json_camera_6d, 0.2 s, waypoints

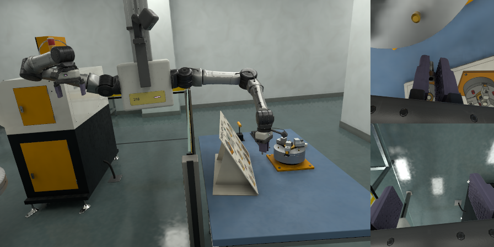R -522 -138 1138, 9 95 30, -99 12 -8, 94. L 414 134 1302, 9 95 30, -68 28 -68, 12. Base. Camera 628, -9 -95 -30
{"right": {"position": [-0.522, -0.138, 1.138], "rotation": [0.111, 0.290, -0.951, -0.990, 0.115, -0.080], "gripper": 0.094}, "left": {"position": [0.414, 0.134, 1.302], "rotation": [0.729, 0.146, -0.668, -0.679, 0.278, -0.680], "gripper": 0.012}, "base": [0.000, 0.000, 0.000]}

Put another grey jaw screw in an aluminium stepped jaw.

{"right": {"position": [-0.522, -0.138, 1.138], "rotation": [0.111, 0.290, -0.951, -0.990, 0.115, -0.080], "gripper": 0.094}, "left": {"position": [0.425, 0.099, 1.274], "rotation": [0.558, 0.204, -0.804, -0.825, 0.238, -0.512], "gripper": 0.000}, "base": [0.000, 0.000, 0.000]}
